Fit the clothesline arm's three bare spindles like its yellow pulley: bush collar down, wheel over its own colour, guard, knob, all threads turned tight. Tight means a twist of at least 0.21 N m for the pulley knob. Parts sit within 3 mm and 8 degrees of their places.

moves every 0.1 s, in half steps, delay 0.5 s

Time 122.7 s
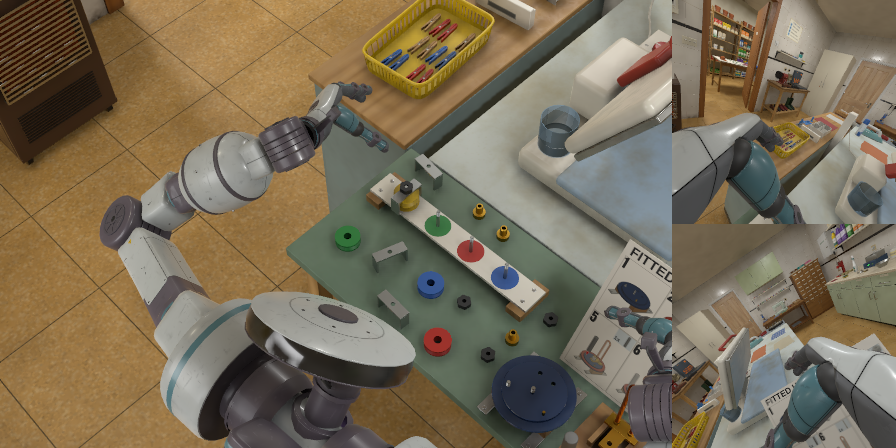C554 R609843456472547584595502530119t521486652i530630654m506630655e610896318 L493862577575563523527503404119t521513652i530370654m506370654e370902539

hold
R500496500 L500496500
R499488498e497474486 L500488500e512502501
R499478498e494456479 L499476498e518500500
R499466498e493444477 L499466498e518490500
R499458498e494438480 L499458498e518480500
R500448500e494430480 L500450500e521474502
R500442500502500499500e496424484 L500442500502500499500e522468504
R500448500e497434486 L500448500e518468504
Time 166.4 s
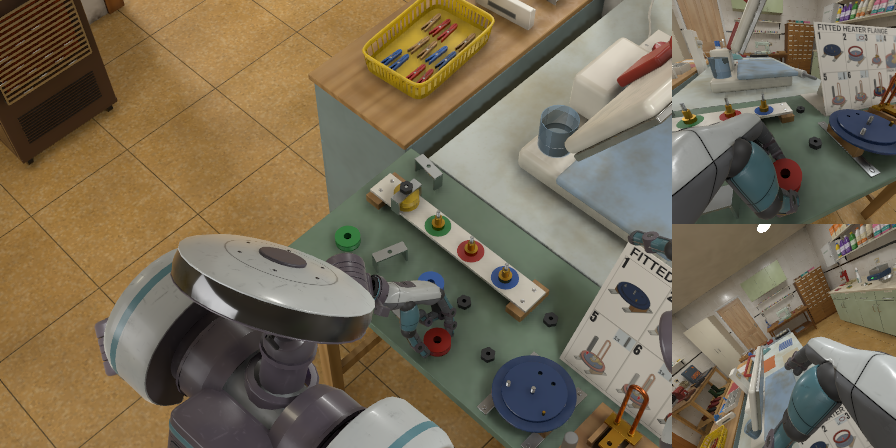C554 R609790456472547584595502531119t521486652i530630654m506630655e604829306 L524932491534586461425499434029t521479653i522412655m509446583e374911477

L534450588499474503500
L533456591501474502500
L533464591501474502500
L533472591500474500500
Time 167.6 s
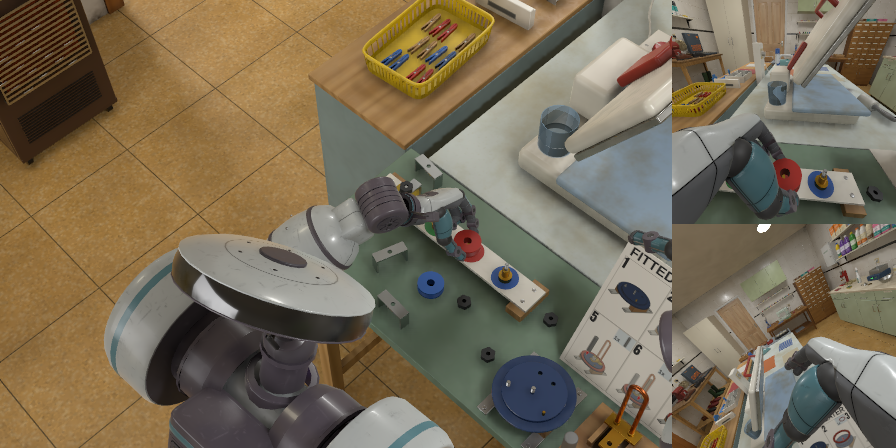C554 R609790457472547584595502530119t521486652i530630654m506630655e604829306 L541908538546586477460497409030t521478653i522412655m508444579e407913492

Lt503482497
hold
hold
hold
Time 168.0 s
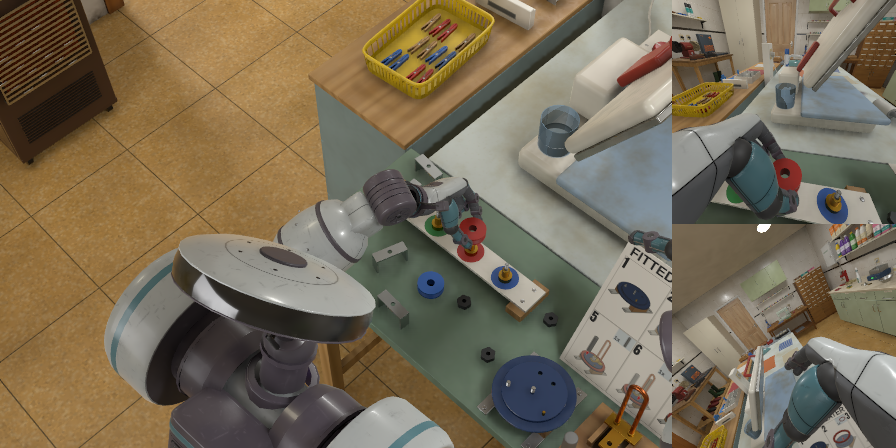C554 R609790456472547584595502531119t521486652i530630654m506630655e604829306 L542910543547586480464498407030t521478653i522412655m508444579e409914492

hold
hold
L499500498
L499502498499500498500
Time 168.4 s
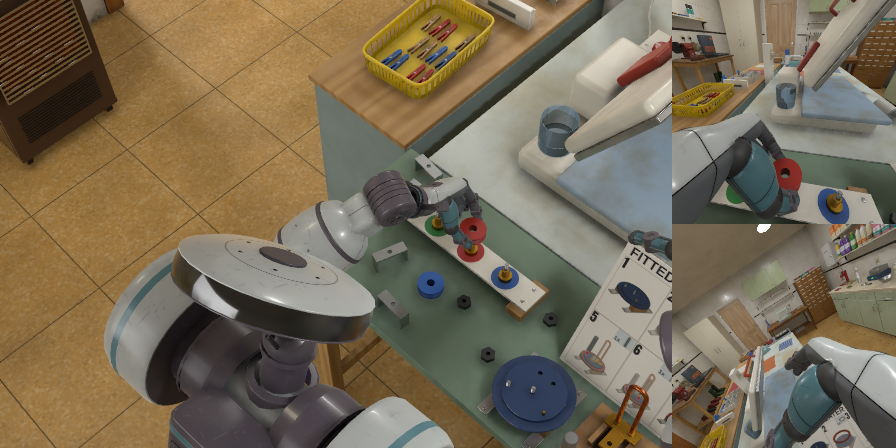C554 R609790456472547584595502531119t521486652i530630654m506630655e604829306 L542910543547586480464498407030t523478653i522412655m508444579e409914492

L499506498
L497510499
L498512501
L500512500
L502512499
L500512500
L500512500
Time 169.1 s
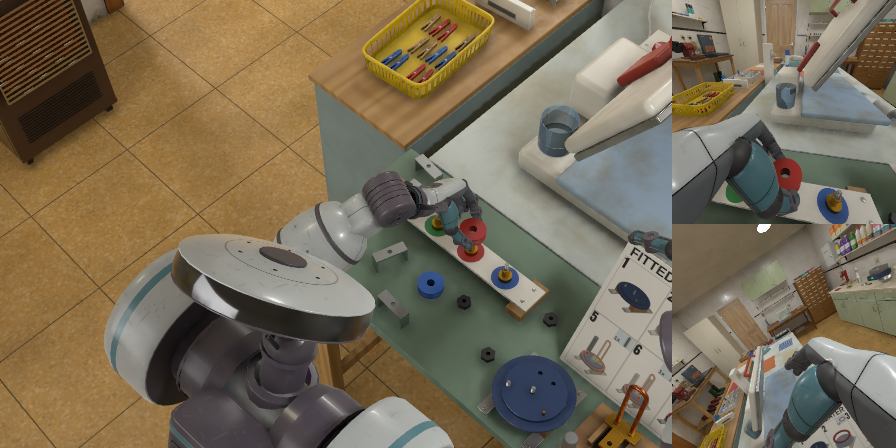C554 R609790456472547584595502531119t521486652i530630654m506630655e604829306 L542911542548585480464498407030t523478653i522412655m508444579e408914491

L500512500
L500512500
L500510500
L500510500
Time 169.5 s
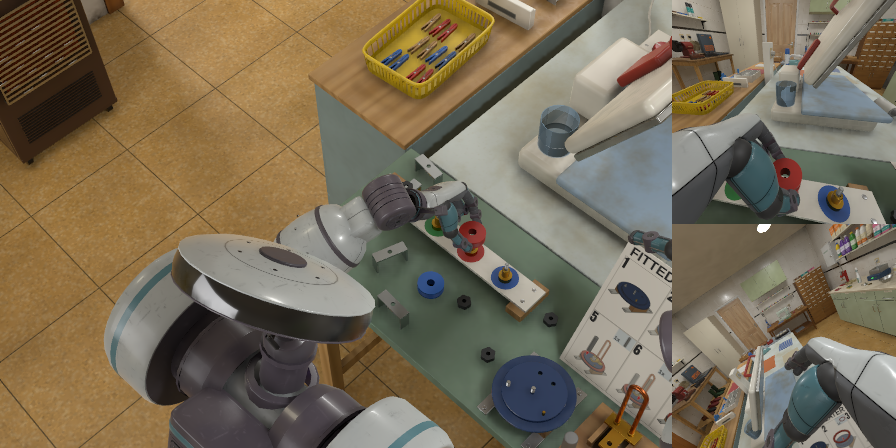C554 R609790457472547584595502531119t521486652i530630654m506630655e604829306 L542913542548585480464498407030t523478653i522412655m508444579e408915490

L500510500
L500512500e492500497
L500512500e492500497
L498512501e494500496
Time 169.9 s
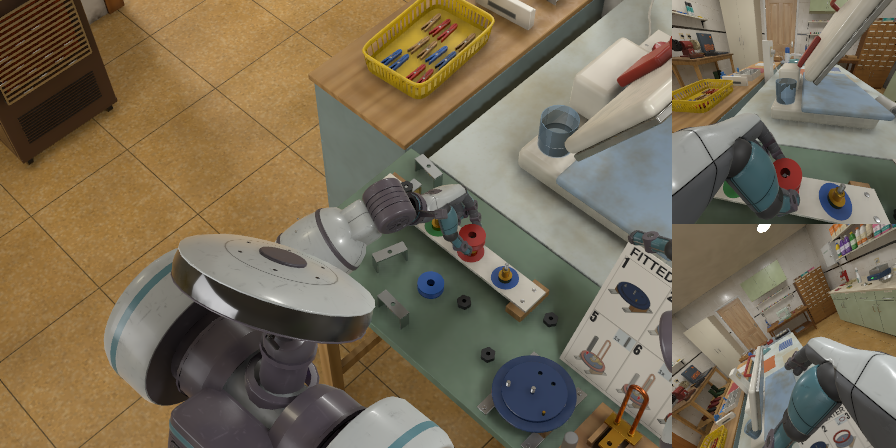C554 R609790457472547584595502531119t521486652i530630654m506630655e604829306 L542916542548585480464498407030t523478653i522412655m508444579e407915489

L499512498e495502494
L500512500e495502496
L500512500e497504495
L500512500e497504495
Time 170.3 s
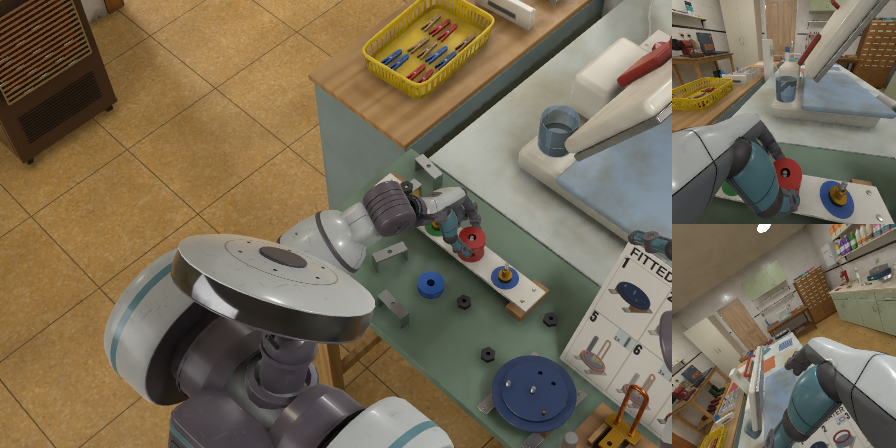C554 R609790456472547584595502531119t521486652i530630654m506630655e604829306 L542918542548585480464498407030t523478653i522412655m508444579e406915488

L500510500e497502495
L500508500e495502496
L500506500e496502497
Le497502499
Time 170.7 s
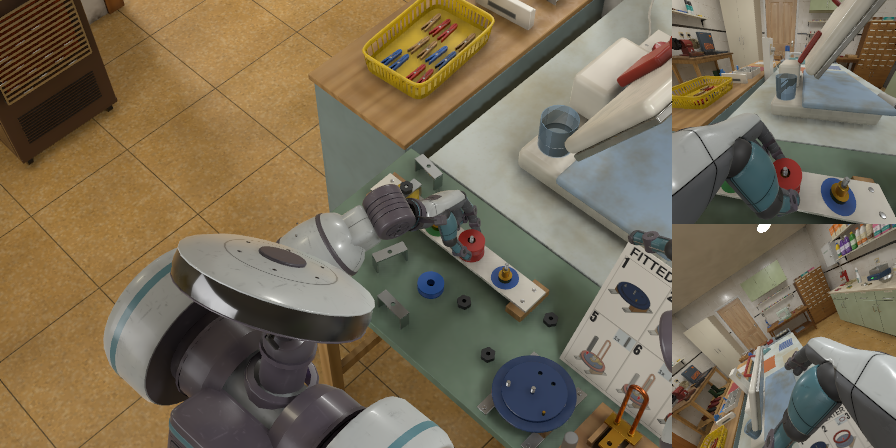C554 R609790456472547584595502531119t521486652i530630654m506630655e604829306 L542921543548585480464498407030t523478653i522412655m508444579e406915487

L500500500
L500500500500500500500
hold
hold
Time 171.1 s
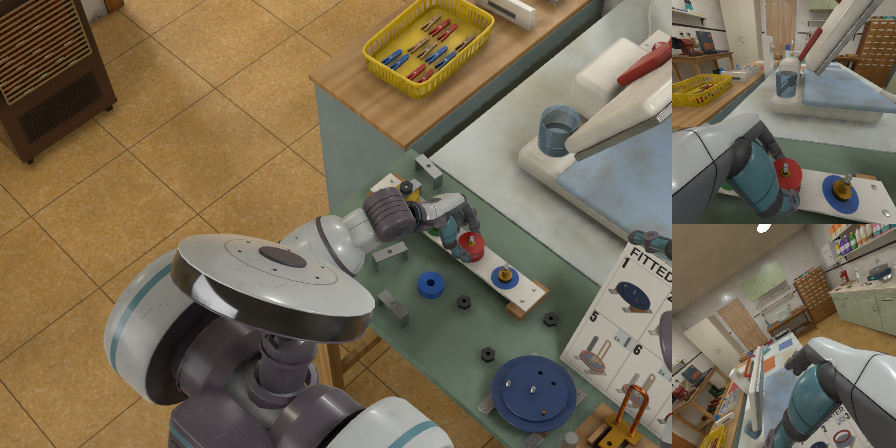C554 R609790456472547584595502531119t521486652i530630654m506630655e604829306 L542923542548585480464498407030t523478653i522412655m508444579e405916487

hold
hold
L503500501t500488498i502512497
L502498499t500496500i500504500
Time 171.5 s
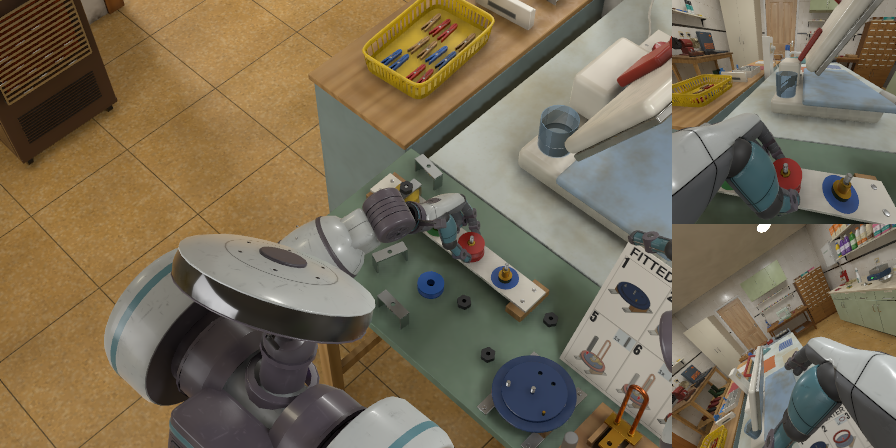C554 R609790457472547584595502531119t521486652i530630654m506630655e604829306 L542923542548585480464498407030t523478653i522412655m508444579e405916487

L500498500500496500500t500501500i500499500
L500498500500494500500
L499500498500494500500
L499500498500496500500t500501500i500499500
L500500500500494500500t500503500i499497500
L500500500500494500500t500507500i499490500m500501505
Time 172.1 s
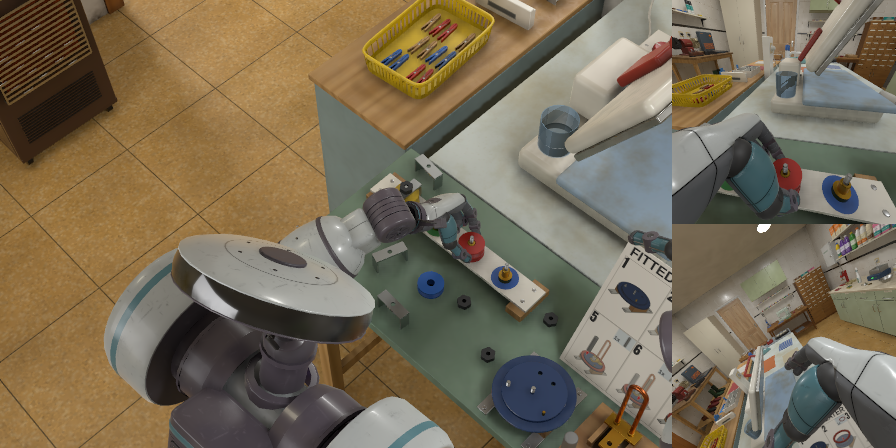C554 R609790457472547584595502531119t521486652i530630654m506630655e604829306 L542923542548585480465498407031t523479653i522411655m508444579e406916486

L500500500t499509500i499487499m500500507
L500496500t499510500i500487500m500500507
L495480503m500500507
L488464504500498500500t499502500m500501506
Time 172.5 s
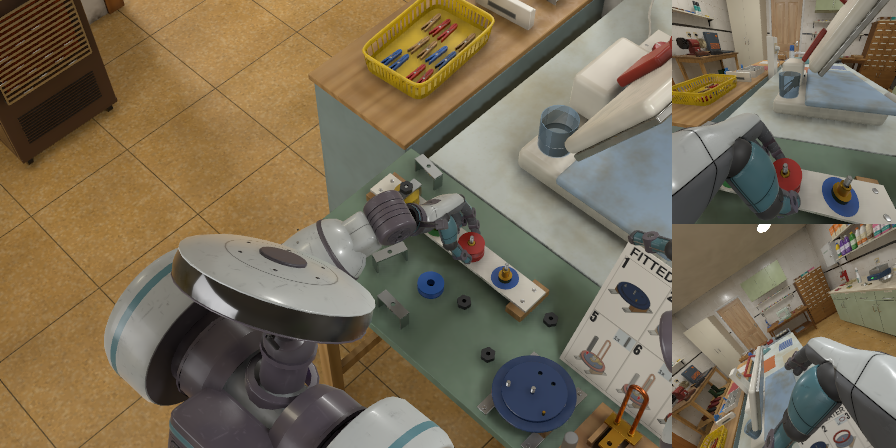C554 R609790456472547584595502531119t521486652i530630654m506630655e604829306 L542922542549585482468498405034t523481653i522409655m508444579e407917484

L474448507500496500500m500501506
L459444508500494500500t500498500
L433452510500492500500
L411468514500490500500
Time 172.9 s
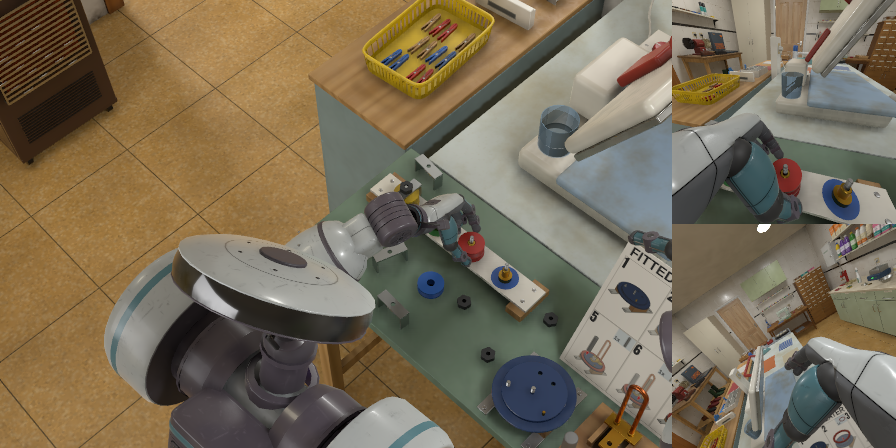C554 R609790456472547584595502531119t521486652i530630654m506630655e604829306 L542922542550585483470498404050t522490653i521395655m508444586e407917484

L398480516500488500500e418488486
L396488515500486500500e413486479
L396500515500486500500
L397510514500486500500
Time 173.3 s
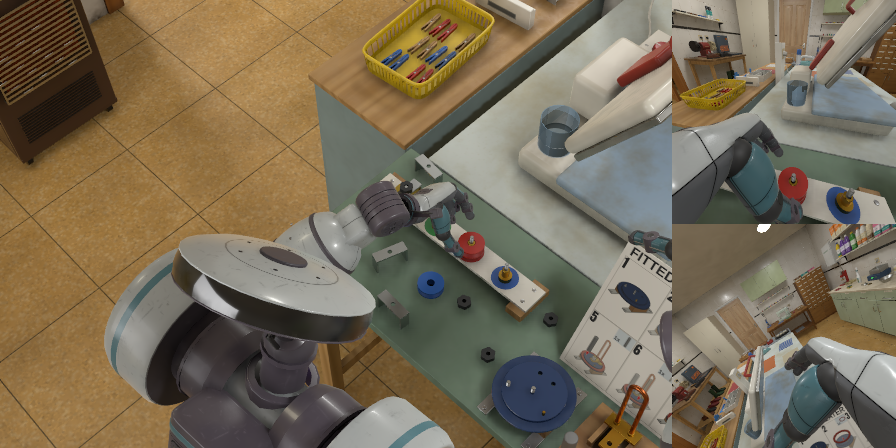C554 R610790456472547584595502531119t521486652i530630654m506630655e604829306 L535911544551585485474499403051t521491653i521394655m508446592e403916486

L400522515500486500500
L402532514501486502500
L405542513501486502500
L412546512500486500500
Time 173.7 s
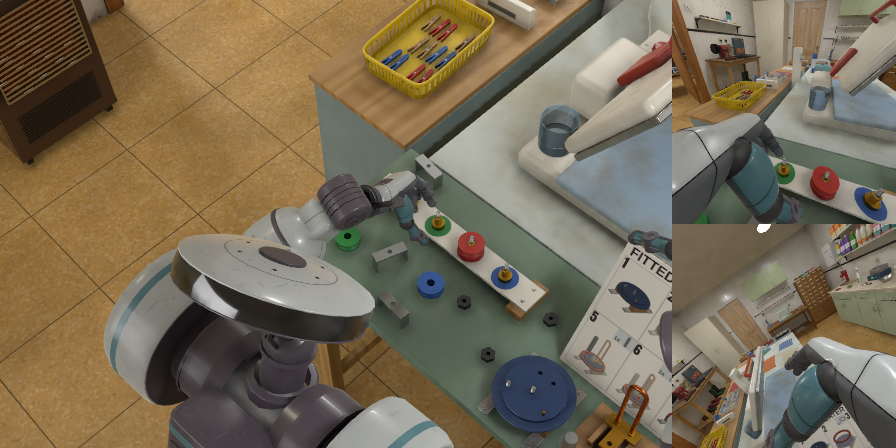C554 R609790457472547584595502531119t521486652i530630654m506630655e604829306 L511907548552585491485499401051t522490653i521394655m508446593e384913481

L421546512500488500500e443486442
L431540511501490502500e454486450
L442534510501490502500e466490457
L456530507500492500500e477494464
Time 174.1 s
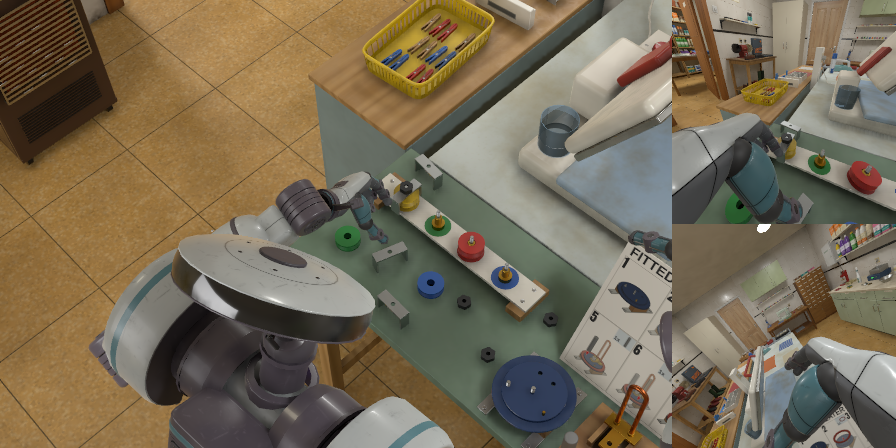C554 R609790456472547584595502531119t521486652i530630654m506630655e604829306 L492912551553585496493500400051t522490653i521394655m508446593e368910469

L478526505e490500476
L497522504500498500500e503504487
L503514501e506504495
Le503504496
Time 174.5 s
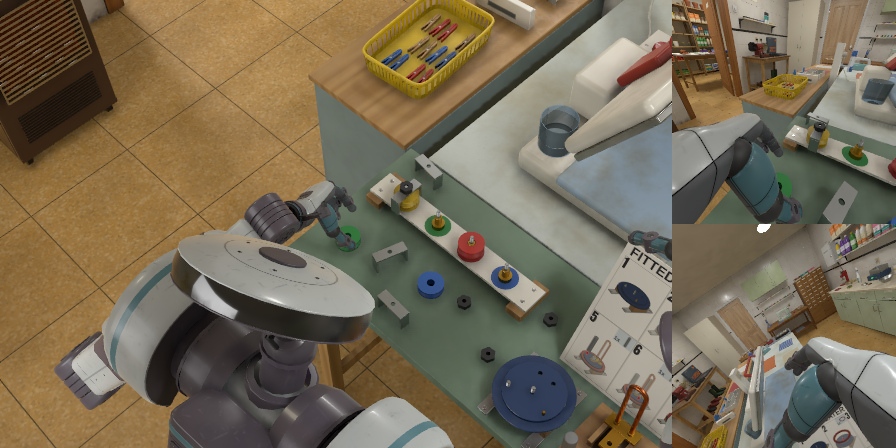C554 R609790456472547584595502531119t521486652i530630654m506630655e604829306 L476921553553585500502500400051t522490653i521394655m508446593e357908458

hold
hold
hold
hold
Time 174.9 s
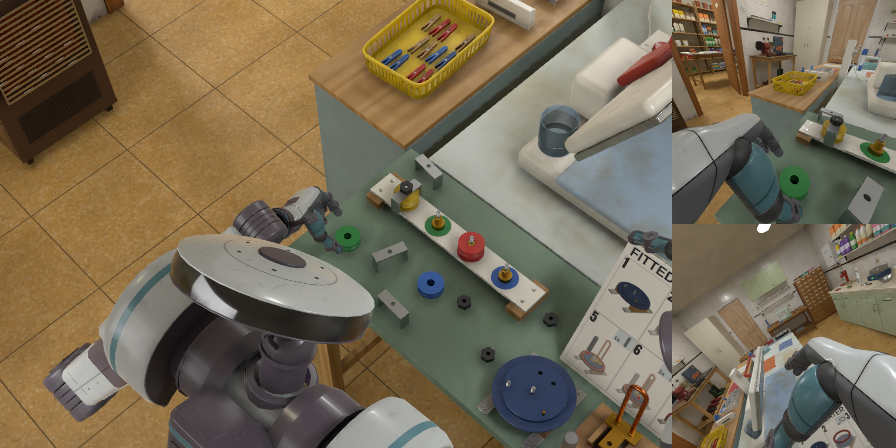C554 R609790456472547584595502530119t521486652i530630654m506630655e604829306 L472926554553584502505499400051t522490653i521394655m508446593e357908454

hold
L508510503t500496500i500502500
L515520503503500501500t500495500i500504500
L519526502t500495500
L516524501t500495500i500504500
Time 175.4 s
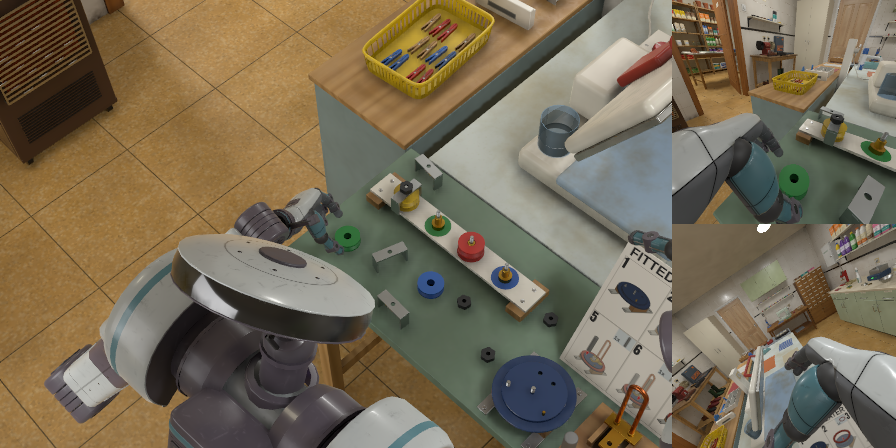C554 R609790456472547584595502531119t521486652i530630654m506630655e604829306 L472926554553585502505499400051t522490653i521394655m508446593e357908454

L512520501t500496500i500504500
L509514500t500496500i500504500
L504508500t500496500i500505500
Li500505500
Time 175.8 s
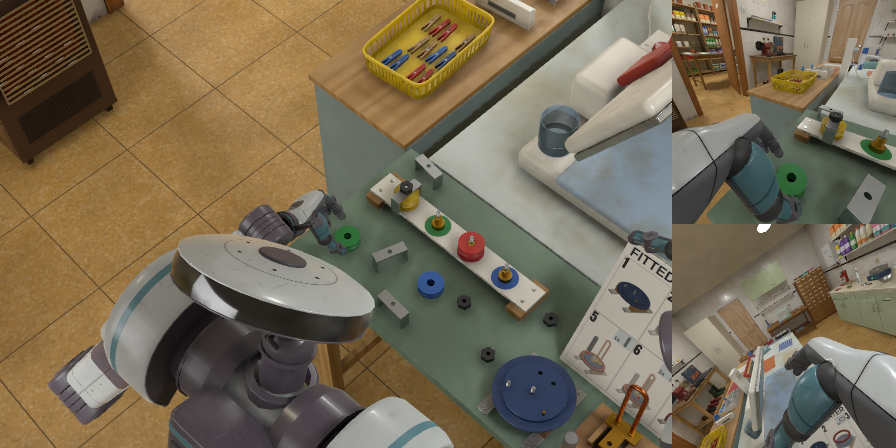C554 R609790457472547584595502530119t521486652i530630654m506630655e604829306 L475930555553585503505501400044t522486653i521397655m508446593e359910454

L500504500t499496500i500505500
L501504502500498500500t499496500i500506500
Lt499496500i500506500
Lt499496500i500506500
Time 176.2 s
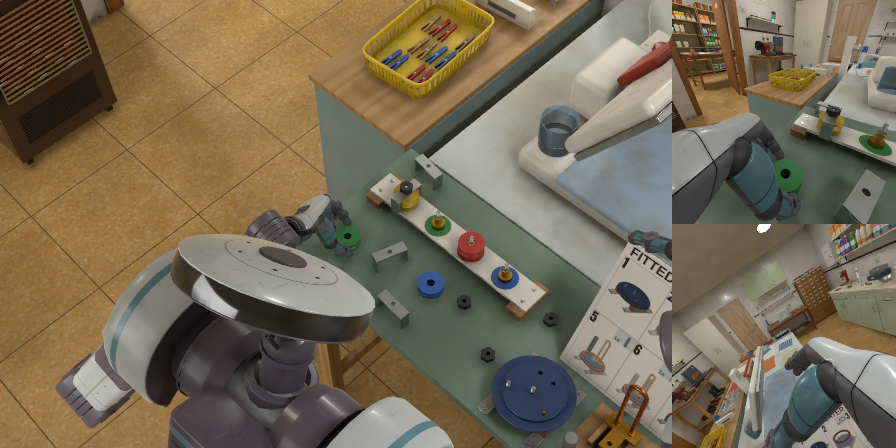C554 R609790456472547584595502531119t521486652i530630654m506630655e604829306 L476932555553585503505501400038t522482653i521402655m508446593e361911453

L500504500t499495500i501507500
Lt500496499i501505499
Lt500490499i502510498m500500497
Lt500483497i502516496m500501496
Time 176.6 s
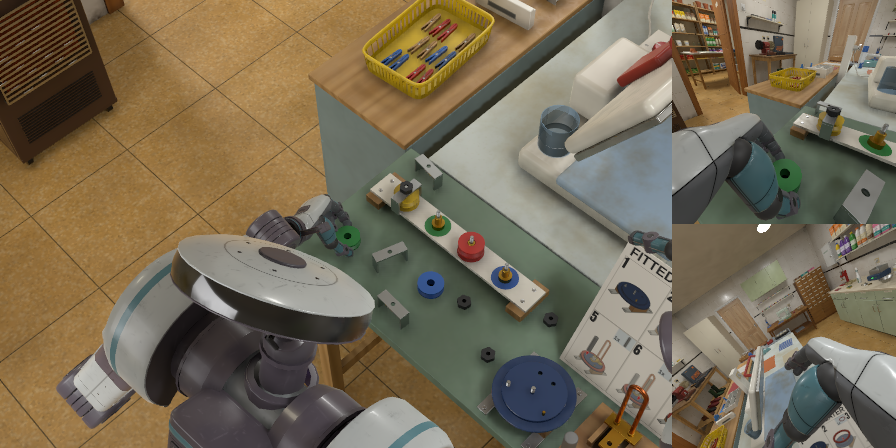C554 R609790456472547584595502531119t521486652i530630654m506630655e604829306 L476932555553585503505500400034t522481653i522408655m508446593e362911453

Lt500481497i502517496
Lt500480497m500500496
Li502516497m500500496
Lm500500496
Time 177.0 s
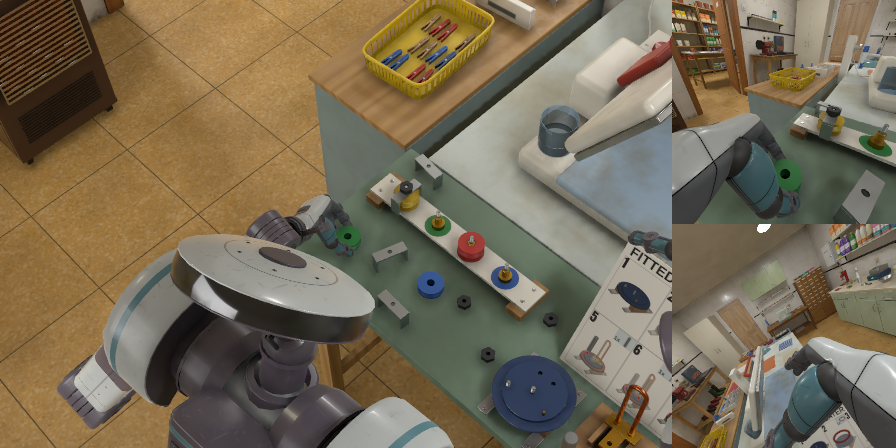C554 R609790456472547584595502531119t521486652i530630654m506630655e604829306 L476933555553585503505500400032t522480653i522411655m509445592e362912453

L499500503t500482497m500500496
L501484502
L506466504502502499500t500481497m500500496e496492522
L524454503500506500500
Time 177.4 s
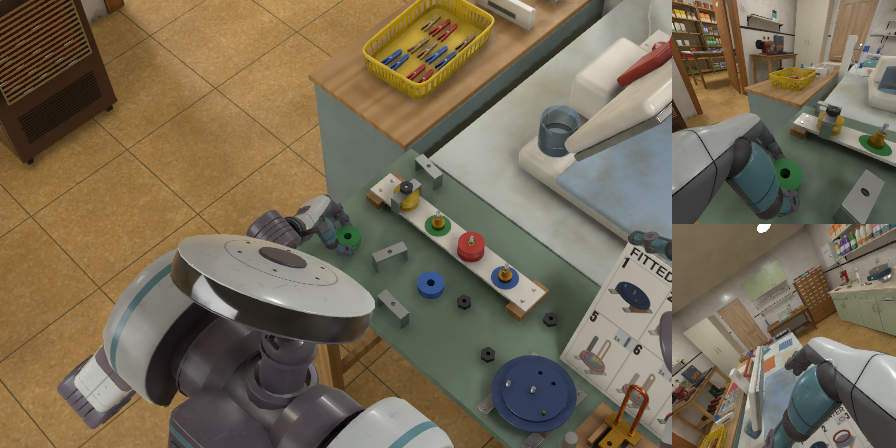C554 R609790456472547584595502531119t521486652i530630654m506630655e604829306 L476933554553585503505500400029t523479653i522412654m509446587e362912453

L547450505500508500500t502482497i502517496m500499497
L567446508500510500500
L579444509498514501500
L586446510498514501500
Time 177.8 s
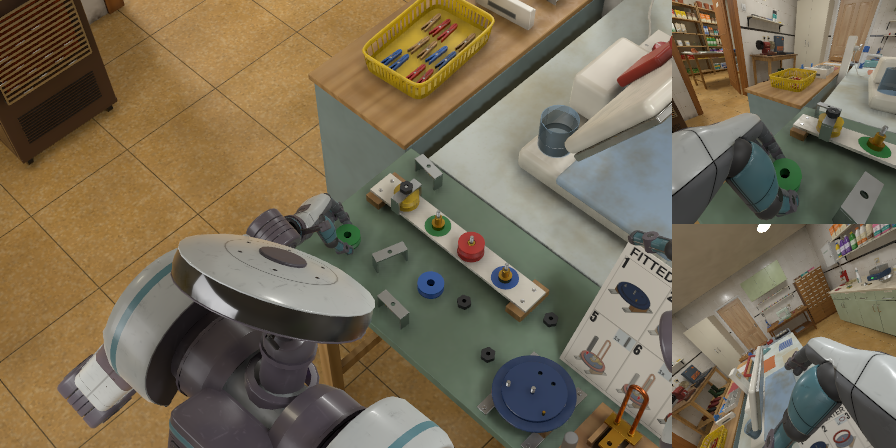C554 R609790457472547584595502531119t521486652i530630654m506630655e604829306 L477929555553584503505501400029t521478653i522412655m509446582e362911455

L589452511498514501500
L592462509498516501500
L592470509500514500500
L586482510500512500500
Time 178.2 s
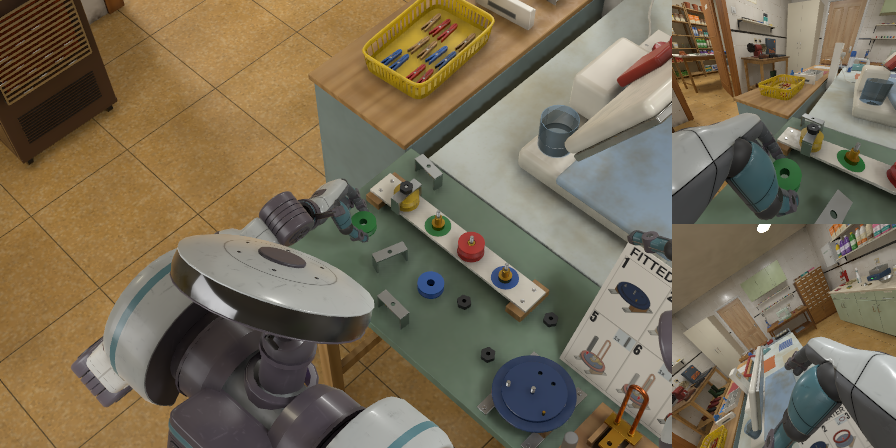C554 R609790456472547584595502530119t521486652i530630654m506630655e604829306 L490918556553585499497500400029t521478653i522412654m509445580e370912469

L576488508499512498500e559496541
L562492507499510498500e547494534
L548496507500506500500
L530506502500504500500
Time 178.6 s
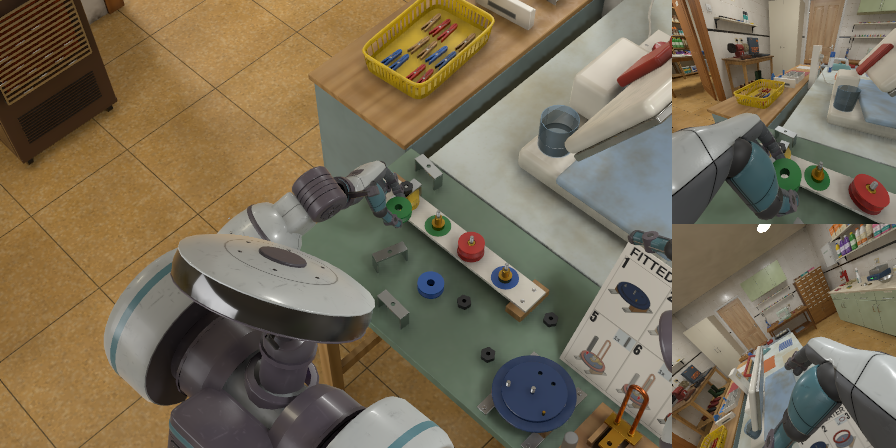C554 R609790457472547584595502530119t521486652i530630654m506630655e604829306 L510910558552585492487499401029t522478653i522412654m509445580e386912484

L516512501
L506512499
hold
hold
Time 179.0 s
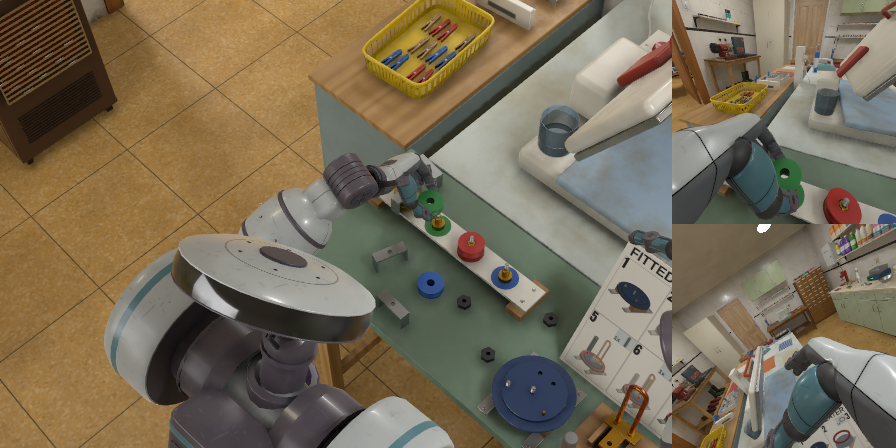C554 R609790457472547584595502530119t521486652i530630654m506630655e604829306 L524908560551585488480498402029t522478653i522412654m509445580e397911492

hold
Lt503482497m500499499
hold
hold
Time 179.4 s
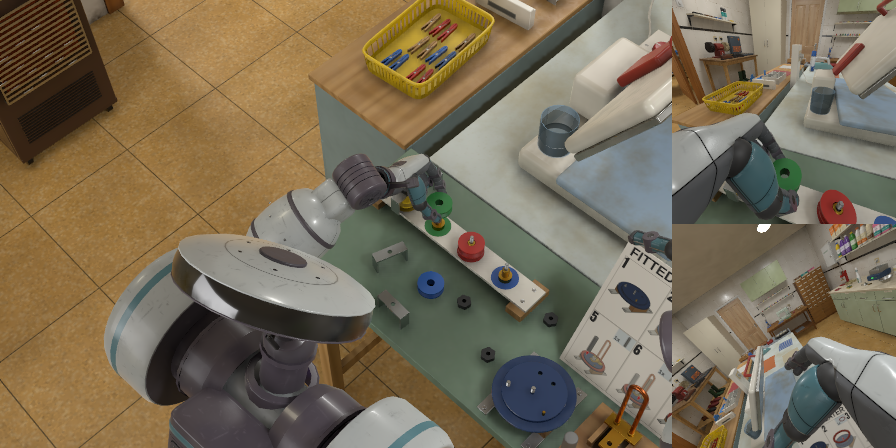C554 R609790456472547584595502531119t521486652i530630654m506630655e604829306 L526910559551585488479498402029t522478653i522412654m509445580e399912491

hold
L499502498499502498500
L499506498
L497510499
L499512498
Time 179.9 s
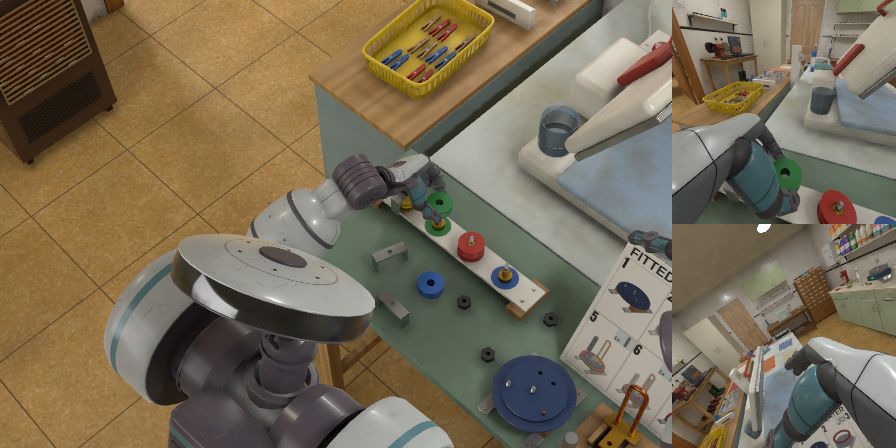C554 R609790457472547584595502531119t521486652i530630654m506630655e604829306 L526910560551585488479499402030t523478653i522412654m509444579e399912491

L500512500
L500512500
L500512500
L500512500
